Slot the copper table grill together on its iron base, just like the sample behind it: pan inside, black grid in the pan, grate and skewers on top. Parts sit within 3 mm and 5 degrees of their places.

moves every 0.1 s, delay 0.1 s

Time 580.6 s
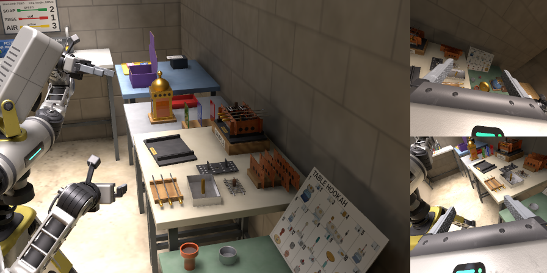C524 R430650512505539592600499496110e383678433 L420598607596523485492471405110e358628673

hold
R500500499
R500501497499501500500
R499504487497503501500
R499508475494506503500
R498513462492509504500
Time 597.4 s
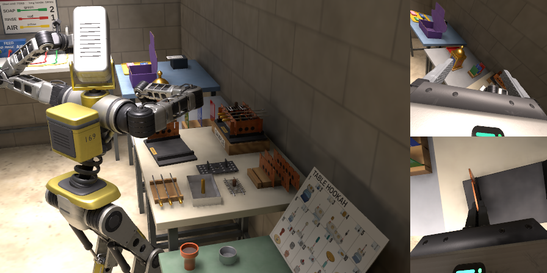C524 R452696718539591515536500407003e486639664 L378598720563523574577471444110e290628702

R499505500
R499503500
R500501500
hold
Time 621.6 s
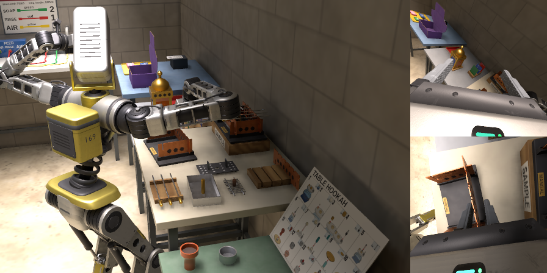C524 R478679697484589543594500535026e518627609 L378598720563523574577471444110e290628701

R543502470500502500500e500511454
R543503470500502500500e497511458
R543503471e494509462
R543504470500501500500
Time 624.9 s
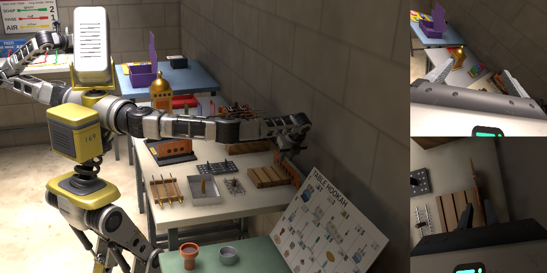C524 R577695637488588545597500525026e517640584 L378598720563523574577471444110e290628701

R500513500
R500506500
hold
hold
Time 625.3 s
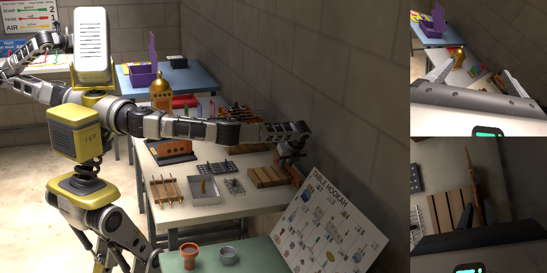C524 R577701637488588545597500525026e517642585 L378598720563523574577471444110e290628701

R500500500500500500474
hold
R500500500
hold
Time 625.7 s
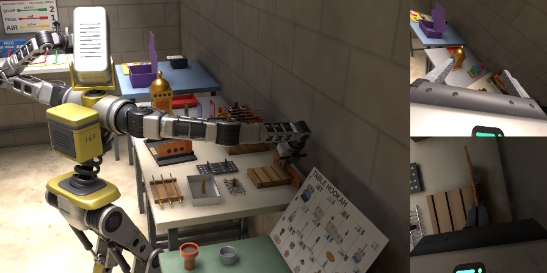C524 R577701637488588545597500525003e517642585 L378598720563523574577471444110e290628701

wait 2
R500498500
R500494500
R500481500
R499468501
R493460503
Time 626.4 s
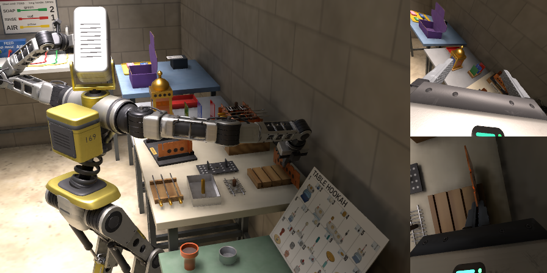C524 R577698637488588545597500525003e517641584 L379598720563523574577471444110e290628701

R485460506
R473467511
R462476516500499500500
R455483519500498500500
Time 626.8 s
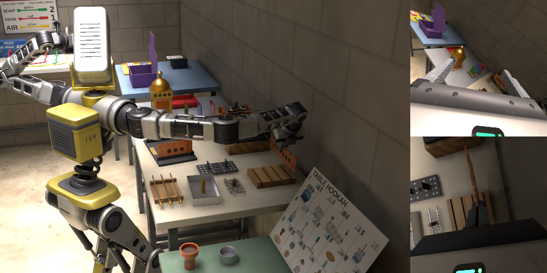C524 R571683640489588545597500525003e515637577 L379598720563523574577471444110e290628701

R452485520
R451487521
R451488521501498501500
R451489521
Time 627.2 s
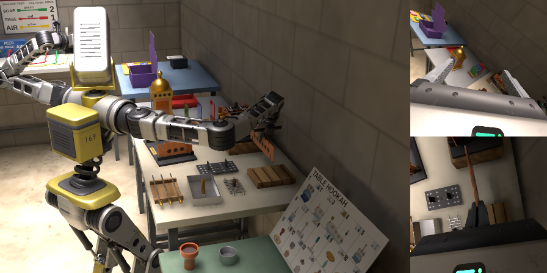C524 R553677647488589545597499526003e511637568 L379598720563523574577471444110e290628701

R451490521500498501500
R450490521
R450492521500498500500
R450493521e502494506
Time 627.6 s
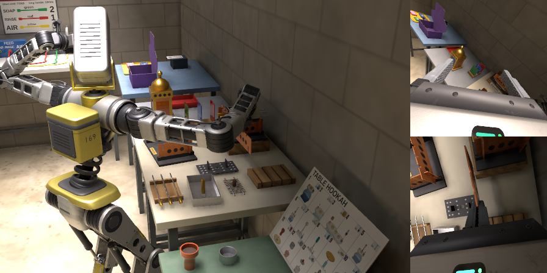C524 R530673657487589544596500528003e510637567 L379598720563523574577471444110e290628701

R451494521501498501500e503491510
R451495521
R451496521500498500500
R450497521
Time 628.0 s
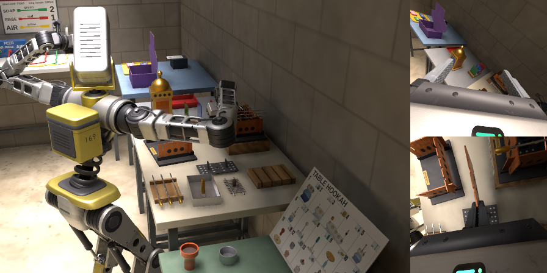C524 R511671665486588545595500530003e512634570 L379598720563523574577471444110e290628701

R450498521
R451499520500499501500
R451500520500498501500e507484536
R451501520
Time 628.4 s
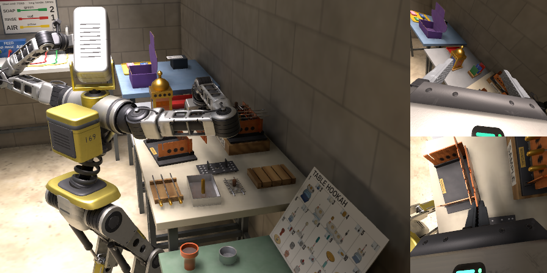C524 R487670675486589544595499532003e516630582 L379598720563523574577471444110e290628701

R451502520501498500500
R451504521
R451505520500499500500e496485554
R452506520500499501500e491484554
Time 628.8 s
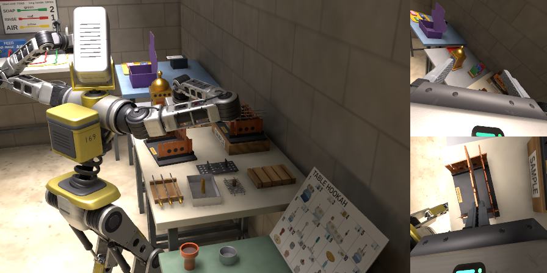C524 R466672684485588544594499534003e518623602 L379598720563523574577471444110e290628701

R456507518500498501500e487488551
R467508514e489495539
R479510509e490498527
R490509505e496502514
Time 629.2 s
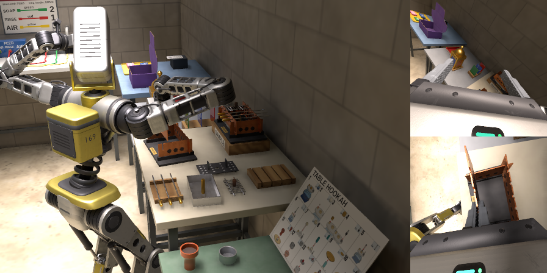C524 R448675692483589543593500536003e513618623 L378598720563523574577471444110e290628701

R497507501e499503505
R500504500
hold
R500499500
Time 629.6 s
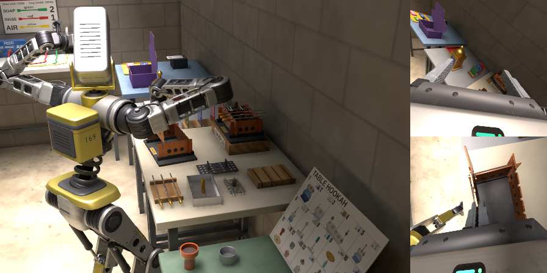C524 R445679693483588544593500536003e512619627 L379598720563523574577471444110e290628701

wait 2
R501500500
R501501499
R501503499
R500505499
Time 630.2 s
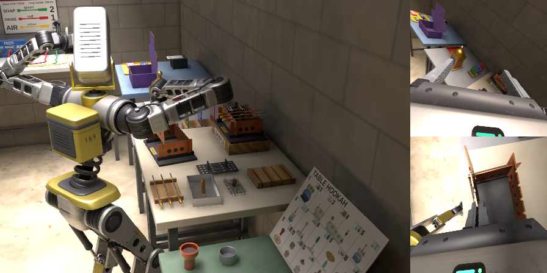C524 R445680693483588544593500536003e512619627 L379598720563523574577471444110e290628701

R500508499
R500510499
R500514499
R500516500
